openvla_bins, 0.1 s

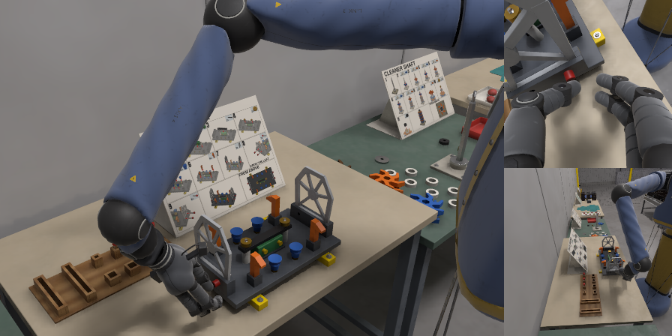R -98 282 1218, 46 56 69, 23 68 -70, 22, tips 0 -22 176, 15 22 178, -15 22 179. Base. Camera 919, 1 -86 -50

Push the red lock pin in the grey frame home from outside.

126 128 126 128 128 128 38 128 128 128 128 128 128 128 127 128 128 128 128
